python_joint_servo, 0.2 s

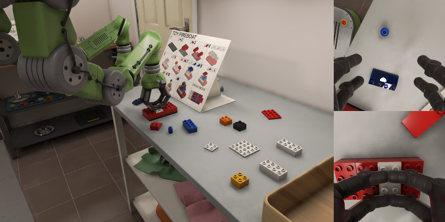R joints -23 -8 52 61 129 135 -12, 469 -32 33, 0 -1 -100, -97 26 0, 0, tips 18 -7 130, 18 4 130, -18 5 130, -18 -6 130. L joints -2 -10 61 61 123 145 -37, 500 183 75, 0 0 -100, 95 31 -1, 78, tips 19 47 146, 18 -47 147, -18 -47 146, -18 47 147. Torso joints 710. Base. Camera -128 -745 469, 61 66 -44, 71 -70 -7
right.servo_j([-0.409, -0.138, 0.916, 1.073, 2.249, 2.362, -0.212])
right.gripper.move(0.000)
right.move_thumb(0.018, -0.007, 0.130)
right.move_index(0.018, 0.004, 0.130)
right.move_middle(-0.018, 0.005, 0.130)
right.move_ring(-0.018, -0.006, 0.130)
left.servo_j([-0.035, -0.181, 1.061, 1.059, 2.139, 2.526, -0.653])
left.gripper.move(0.078)
left.move_thumb(0.019, 0.047, 0.146)
left.move_index(0.018, -0.047, 0.147)
left.move_middle(-0.018, -0.047, 0.146)
left.move_ring(-0.018, 0.047, 0.147)
torso.move(0.710)
base.move(0.000, 0.000, 0.000)

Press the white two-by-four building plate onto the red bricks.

right.servo_j([-0.410, -0.140, 0.928, 1.067, 2.235, 2.377, -0.223])
right.move_thumb(0.018, -0.002, 0.128)
right.move_index(0.018, -0.004, 0.126)
right.move_middle(-0.018, -0.004, 0.125)
right.move_ring(-0.018, 0.004, 0.125)
left.servo_j([-0.035, -0.185, 1.061, 1.062, 2.140, 2.525, -0.652])
left.move_ring(-0.018, 0.046, 0.147)
